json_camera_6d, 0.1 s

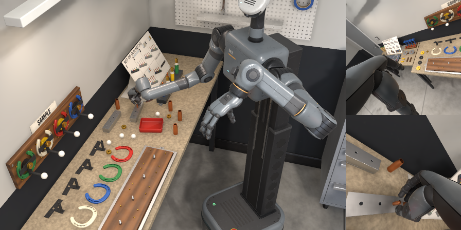R -212 -73 2327, 18 65 73, -72 -42 56, 18, tips 17 30 123, 25 64 124, 6 64 125, -13 41 66. L 158 36 1367, 3 78 63, 90 -30 33, 96, tips 17 13 122, 29 -106 123, 6 -107 125, -18 -107 121. Base. Camera 2318, -3 -78 -63
{"right": {"position": [-0.212, -0.073, 2.327], "rotation": [-0.675, 0.626, -0.391, -0.715, -0.423, 0.556], "gripper": 0.018, "thumb": [0.017, 0.030, 0.123], "index": [0.025, 0.064, 0.124], "middle": [0.006, 0.064, 0.125], "ring": [-0.013, 0.041, 0.066]}, "left": {"position": [0.158, 0.036, 1.367], "rotation": [-0.442, -0.550, 0.709, 0.896, -0.299, 0.327], "gripper": 0.096, "thumb": [0.017, 0.013, 0.122], "index": [0.029, -0.106, 0.123], "middle": [0.006, -0.107, 0.125], "ring": [-0.018, -0.107, 0.121]}, "base": [0.000, 0.000, 0.000]}

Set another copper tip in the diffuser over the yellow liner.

{"right": {"position": [-0.212, -0.065, 2.332], "rotation": [-0.675, 0.626, -0.391, -0.715, -0.424, 0.555], "gripper": 0.011, "thumb": [0.017, 0.034, 0.123], "index": [0.025, 0.060, 0.124], "middle": [0.006, 0.059, 0.125], "ring": [-0.013, 0.041, 0.066]}, "left": {"position": [0.159, 0.036, 1.366], "rotation": [-0.442, -0.550, 0.709, 0.896, -0.299, 0.327], "gripper": 0.096, "thumb": [0.017, 0.013, 0.122], "index": [0.029, -0.106, 0.123], "middle": [0.006, -0.107, 0.125], "ring": [-0.018, -0.107, 0.121]}, "base": [0.000, 0.000, 0.000]}
